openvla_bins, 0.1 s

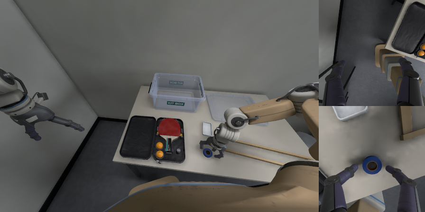R 292 270 628, 1 67 74, 81 43 -39, 67, tips 0 -42 146, 0 42 147. L -384 104 408, 0 67 74, 97 -19 18, 126, tips 0 75 146, 0 -74 147. Base. Head -15 48. Camera 1455, 0 -67 -74

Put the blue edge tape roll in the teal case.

127 130 129 128 128 128 137 128 128 128 128 128 128 128 128 128 128 128 128 255 128 128 128 128 128 128 128 128 128 128 128
